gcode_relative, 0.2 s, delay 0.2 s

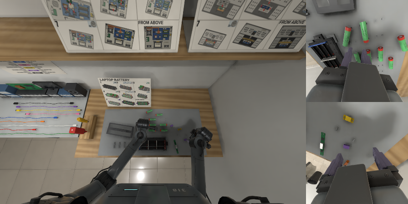R 259 -314 87, 0 0 -100, 71 -70 0, 94. L 321 65 67, -1 0 -100, 91 -42 0, 30. Base. Head 0 69. Camera 216 0 947, 36 0 -93, 0 -100 0

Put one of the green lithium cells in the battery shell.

T2 G91 G1 X7.3 Y9.7 Z-4.8 A0.3 B0.1 C7.8 S30.1
